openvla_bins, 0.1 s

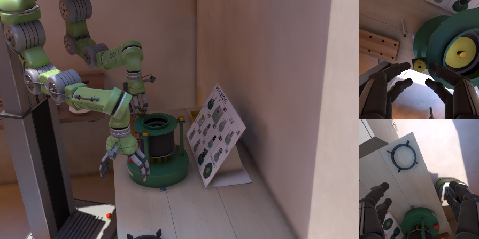R -174 174 1324, 3 88 48, -98 -8 19, 119, tips 19 -67 146, 18 68 147, -18 67 147, -18 -68 147. L -176 -37 1707, 2 88 48, 48 41 -77, 35, tips 19 26 146, 18 -25 146, -18 -21 145, -18 21 146. Base. Camera 1034, -2 -88 -48

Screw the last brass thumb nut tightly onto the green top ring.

128 128 128 128 128 128 241 128 128 128 128 128 128 128 128 128 128 128 128 131 129 126 127 89 107 69 128 128 128 128 128 128 128 127 128 128 129 128 128 128 128
